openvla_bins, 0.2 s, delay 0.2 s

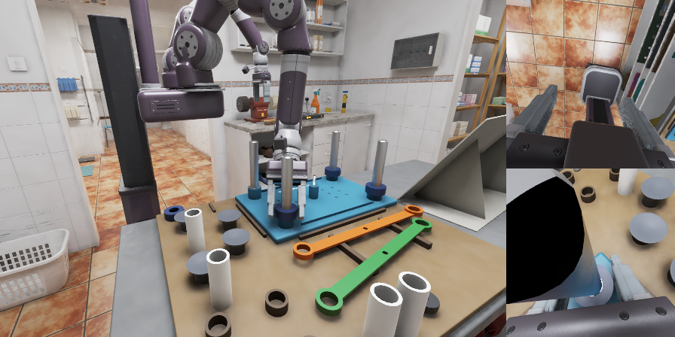R 74 100 534, -8 91 -42, -99 -2 13, 57. L 40 -335 1148, 2 95 32, 43 28 -86, 94. Base. Camera 1192, -2 -95 -32

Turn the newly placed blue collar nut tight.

130 124 139 128 128 128 152 128 128 128 128 128 128 255 128 128 128
